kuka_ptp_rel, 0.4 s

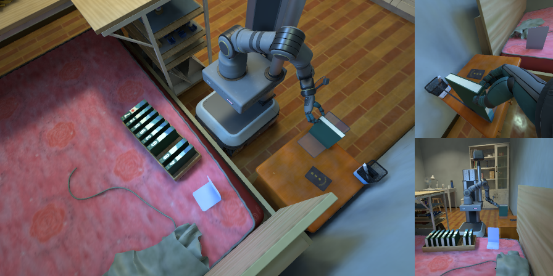R joints -89 55 39 119 58 -74 50, -89 440 262, -28 81 -52, 95 18 -24, 27, tips 12 20 104, 17 59 105, 3 60 106. Torso joints 249. Base. Camera 555 509 1135, -20 -35 -92, -77 64 -8

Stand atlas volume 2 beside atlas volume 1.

PTP_REL {A1 0.13, A2 -1.08, A3 0.23, A4 1.71, A5 -3.73, A6 1.77, A7 0.33}
GRIP(27.7)
SET_index({index_x 1.0, index_y -0.3, index_z 0.0})
